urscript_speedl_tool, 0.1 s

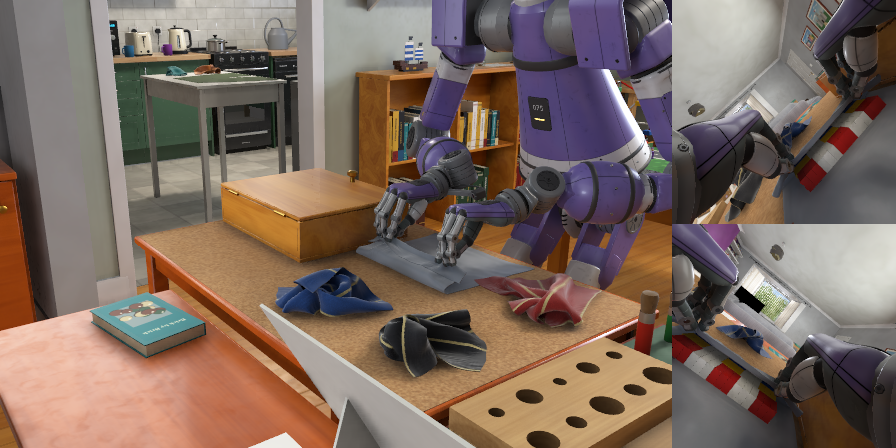R 104 414 1244, -47 82 -32, -63 -57 -52, 0, tips 16 41 125, 22 53 126, 5 48 124, -13 48 122. L 192 414 1115, -47 82 -32, 80 55 22, 0, tips 16 -40 125, 22 -53 126, 4 -48 125, -13 -48 122. Base. Camera 1239, 0 30 95, 100 1 0

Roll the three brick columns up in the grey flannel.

speedl(in_tool([0.000, 0.000, 0.000, 0.00, 0.00, 0.00]), a=5) # right
rq_move(244) # right
set_thumb([-0.013, -0.170, 0.030]) # right
set_index([0.006, 0.142, 0.020]) # right
set_middle([-0.003, 0.069, 0.009]) # right
set_ring([0.000, 0.038, 0.002]) # right
speedl(in_tool([0.000, 0.000, 0.000, 0.00, 0.00, 0.00]), a=5) # left
rq_move(226) # left
set_thumb([0.000, 0.090, 0.010]) # left
set_index([-0.001, -0.092, 0.011]) # left
set_middle([0.000, -0.062, 0.009]) # left
set_ring([-0.010, -0.126, 0.022]) # left
set_base([0.000, 0.000, 0.00])
